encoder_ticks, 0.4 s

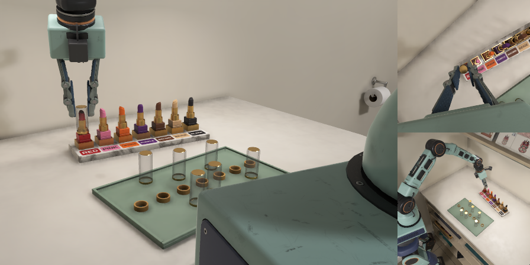R joints -26 51 -19 81 12 32 17, 692 134 106, 34 -5 -94, -16 -99 -1, 24. Torso joints 404. Camera -92 263 328, 84 -43 -34, -44 -90 4
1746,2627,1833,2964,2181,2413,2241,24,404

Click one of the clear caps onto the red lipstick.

1750,2646,1838,2957,2183,2403,2241,16,404
